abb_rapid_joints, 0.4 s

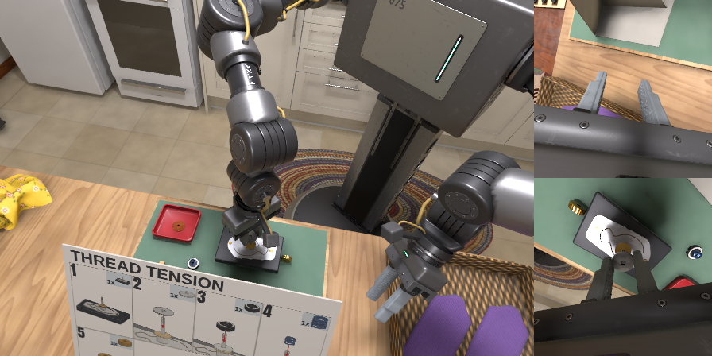R joints 94 -4 -112 70 -71 11 -99, 572 -11 894, 0 0 -100, 99 -11 0, 27. L joints 102 38 -121 137 -72 -50 131, 516 265 957, 65 0 -76, -63 -56 -54, 44. Torso joints 750. Base. Camera 805 229 1540, -45 -41 -79, -72 69 6
T_ROB_R: MoveAbsJ [94.0,-3.7,-111.6,70.1,-70.6,10.6,-98.9], vmax, fine, tool0;
T_ROB_R: g_MoveTo 27.1;
T_ROB_L: MoveAbsJ [102.4,37.6,-120.7,136.6,-71.6,-50.1,130.9], vmax, fine, tool0;
T_ROB_L: g_MoveTo 43.6;
Set_torso [750.3];
Set_base [0.0,0.0,0.0];

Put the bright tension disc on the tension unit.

T_ROB_R: MoveAbsJ [91.8,-4.3,-112.8,68.5,-69.0,9.4,-99.6], vmax, fine, tool0;
T_ROB_R: g_MoveTo 22.8;
